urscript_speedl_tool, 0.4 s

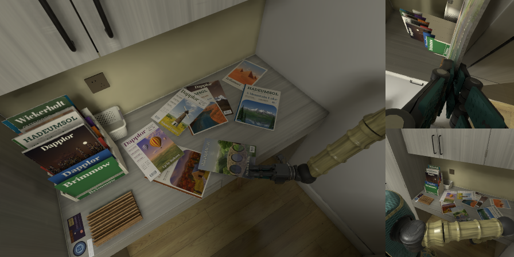R 205 896 356, -100 -1 7, -1 100 1, 3. Base. Camera 909, -6 83 56, 100 7 0

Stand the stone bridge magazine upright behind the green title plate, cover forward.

speedl(in_tool([-0.012, -0.111, 0.021, 0.18, 0.29, -0.14]), a=5)
rq_move(255)
set_base([0.000, 0.000, 0.000])
